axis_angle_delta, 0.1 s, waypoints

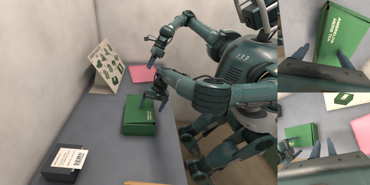R 469 -197 219, 42 17 -89, 6 -99 -16, 22. L 466 28 87, 24 -1 -97, 97 -4 24, 93. Base. Camera 545 628 615, -2 -81 -58, -100 1 2

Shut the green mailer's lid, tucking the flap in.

right position: 0.0 0.0 -0.1
left position: -0.2 0.0 -1.1; rotation: 0.10 1.00 0.01 0.8; gripper: 9.3
base: 0.0 0.0 0.0
